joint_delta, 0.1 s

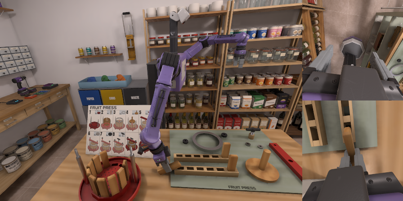R joints 151 60 -74 91 69 -53 -133, 158 -675 43, 34 10 -94, 31 -95 1, 13. L joints 130 38 60 85 -24 -110 87, 544 215 368, 0 0 -100, 22 -98 0, 94. Torso joints 837. Base. Camera 291 -1161 625, -34 85 -40, 94 34 -7

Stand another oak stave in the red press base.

R507480487513503488506487 L500501500500500500499500 B500500500
